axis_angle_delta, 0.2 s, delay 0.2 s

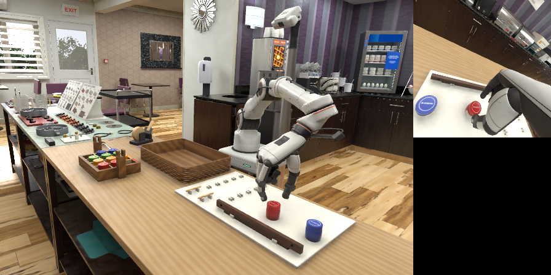R 606 529 870, -1 0 -100, 87 -49 0, 32, tips 21 30 176, 21 103 178, 9 62 105, -14 57 94, -30 55 84. Base. Camera 1314 938 1248, -68 -69 -25, -72 70 3

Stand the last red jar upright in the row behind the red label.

position: 0.0 -0.1 -0.5; gripper: 3.2; thumb: 0.0 0.0 0.0; index: 0.0 -0.1 0.0; middle: 0.0 0.0 0.0; ring: 0.0 0.0 0.0; little: 0.0 -0.1 -0.1
base: 0.0 0.0 0.0
